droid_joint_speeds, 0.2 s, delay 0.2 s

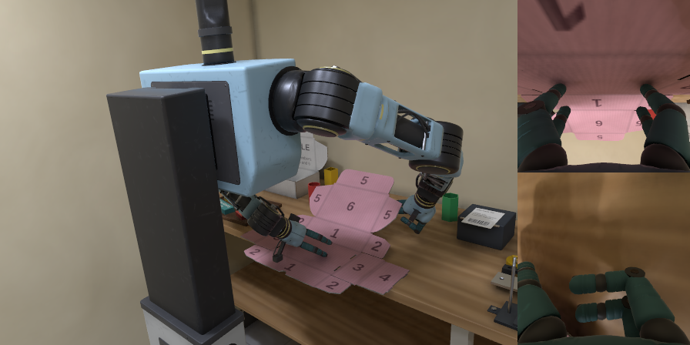R joints 62 25 -97 48 -67 33 -88, 603 -136 827, 29 46 -84, 11 -89 -45, 54, tips 19 -92 115, 19 -21 85, -19 -21 85, -19 -95 112. L joints 39 27 -111 106 -21 -82 20, 361 55 828, 77 -4 -63, 5 100 0, 100, tips 18 58 132, 19 -59 130, -19 -58 131, -19 58 131. Torso joints 812. Base. Camera -489 -631 1410, 66 68 -31, 69 -72 -10

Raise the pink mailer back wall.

[0.09, 0.16, -0.09, 0.30, -0.05, 0.03, 0.22, 0.51, 0.000, 0.000, 0.000, 0.000, 0.000, 0.000, 0.000, 0.000, 0.000, 0.000, 0.000, 0.000, 0.00, 0.00, 0.00, 0.00, 0.00, 0.00, 0.00, 0.24, 0.000, 0.000, 0.000, 0.000, 0.000, 0.000, 0.000, 0.000, 0.000, 0.000, 0.000, 0.000, 0.000, 0.000, 0.000, 0.00]
